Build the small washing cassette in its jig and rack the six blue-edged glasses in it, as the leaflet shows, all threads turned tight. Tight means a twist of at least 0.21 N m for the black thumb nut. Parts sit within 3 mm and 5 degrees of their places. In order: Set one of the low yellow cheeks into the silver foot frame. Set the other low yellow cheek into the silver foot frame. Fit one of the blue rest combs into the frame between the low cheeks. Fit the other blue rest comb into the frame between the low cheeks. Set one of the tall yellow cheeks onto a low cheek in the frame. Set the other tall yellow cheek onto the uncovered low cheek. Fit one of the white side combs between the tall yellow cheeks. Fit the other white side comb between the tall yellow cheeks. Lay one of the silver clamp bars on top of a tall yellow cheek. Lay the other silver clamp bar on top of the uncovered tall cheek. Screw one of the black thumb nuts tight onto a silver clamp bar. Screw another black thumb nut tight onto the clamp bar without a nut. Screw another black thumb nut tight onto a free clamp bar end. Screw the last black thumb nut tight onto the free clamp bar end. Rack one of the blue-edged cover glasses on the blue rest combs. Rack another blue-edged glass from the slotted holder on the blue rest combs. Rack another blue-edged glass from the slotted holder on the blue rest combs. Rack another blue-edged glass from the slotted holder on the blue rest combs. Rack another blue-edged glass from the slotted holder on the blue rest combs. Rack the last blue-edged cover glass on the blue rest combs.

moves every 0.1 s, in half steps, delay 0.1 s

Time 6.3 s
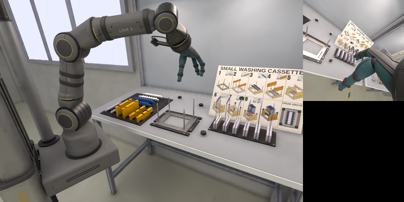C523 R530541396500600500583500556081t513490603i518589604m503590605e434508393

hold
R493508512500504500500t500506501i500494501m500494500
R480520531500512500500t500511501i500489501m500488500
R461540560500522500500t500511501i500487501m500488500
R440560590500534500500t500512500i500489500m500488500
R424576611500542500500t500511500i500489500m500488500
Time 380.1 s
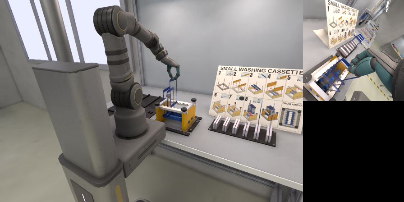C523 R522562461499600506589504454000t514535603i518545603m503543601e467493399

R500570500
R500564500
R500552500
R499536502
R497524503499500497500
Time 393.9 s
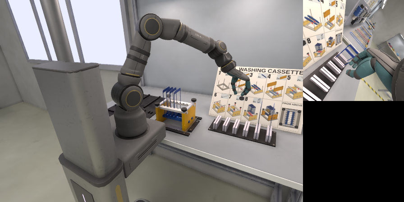C523 R595574426501600502584500446015t513525604i518553605m503553605e499501420

R599526456497504501500
R563530475
R531530487
R512524497
hold
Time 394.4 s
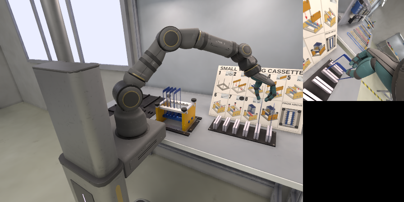C523 R613579418500600500583500444015t513525604i518553605m503553605e514512421

R502508501
hold
hold
R500500500
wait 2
R498514499
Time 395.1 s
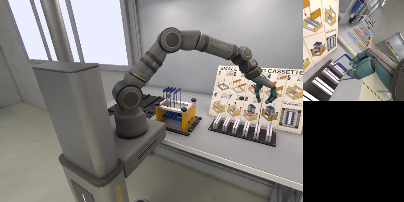C523 R614581418500600500583500444015t513525604i518553605m503553605e515513421

R498526499
R498534499
R499530502
R499520502
hold
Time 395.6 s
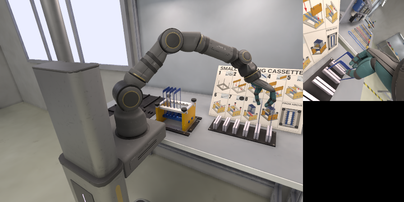C523 R613585417500600500583500444015t513525604i518553605m503553605e516514422

hold
hold
hold
Rt500505500i500494498m500494497
Rt501508498
Rt501508498i500494498m500495498
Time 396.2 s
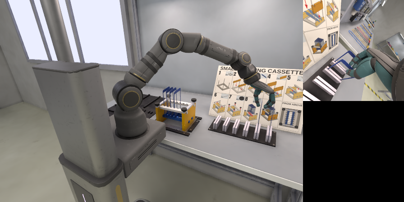C523 R613586417500600500583500444010t513528604i518550604m503550603e516514422

Rt501508498i500495499m500496499
Rt501507499i500496499m500496499
Rt501506499i500496499m500496499
Rt501507498i500494498m501496499
Rm501495498
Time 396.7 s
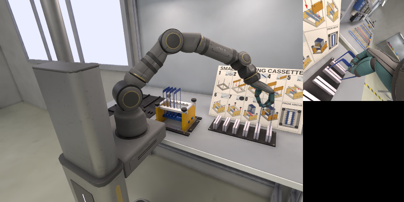C523 R613586417500600500583500444000t514535603i518545603m503545602e516514422

Rm501495497
Rm500495497
Ri499494498m500495497
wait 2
R500482500
R500462500
R500442500
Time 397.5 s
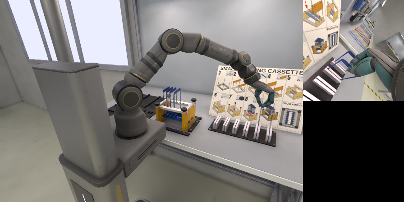C523 R613586418500600500583500444000t514534603i518544603m504544601e516514422

R500434500
R500440500
R500454500
R500472500
hold
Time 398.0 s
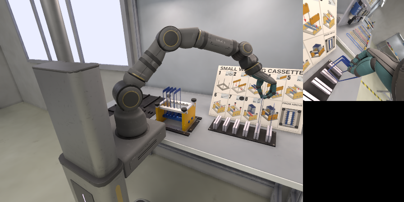C523 R613575417500600500583500444000t514534603i518544604m504543601e514511420

hold
hold
hold
R490482504
R473466512
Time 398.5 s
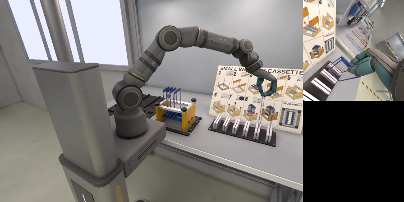C523 R613574418500600500583500444000t514534603i518544604m504543601e514511420

R438454528502498501500
R402452545e414436487
R373454557504496500500
R357456565504496500500
R352458567504494502500
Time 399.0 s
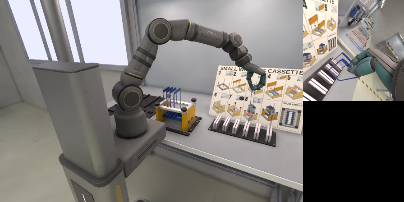C523 R601567423500600501583500445000t514534603i518544604m504543601e503502419

R349458568504494502500
R349458568504494502500
R349458568
R349458568504496502500
R349458568504496502500
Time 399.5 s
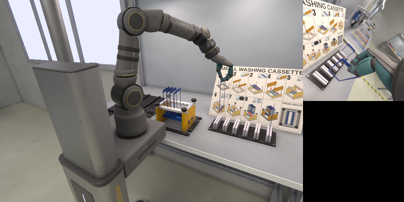C523 R573558436501600504585501448000t514534603i518544604m504543601e481493411

R349458568504494502500
R350458566
R352462565503494503500
R360472562503496503500
R395506547
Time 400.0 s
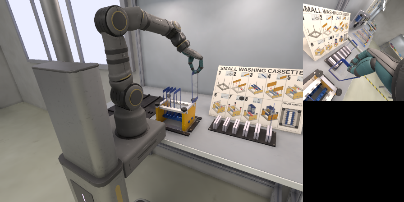C523 R544551449501600506587502451000t514534603i518544604m504543601e467493400

R435540529
R470554513
R491546507
R498530504
hold
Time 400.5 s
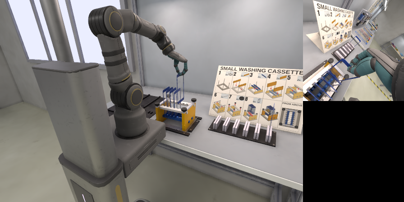C523 R530556455500600507588504452000t514534603i518544604m504543601e464493398

R502508501
hold
hold
hold
hold
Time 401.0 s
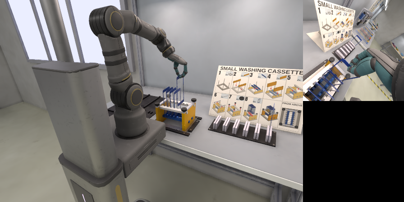C523 R530558455499600507588504452000t514534603i518544604m504543601e464493398

R502506501502498501500
R503514499
R503520499503498503500
R503526499501500503500
R502530501
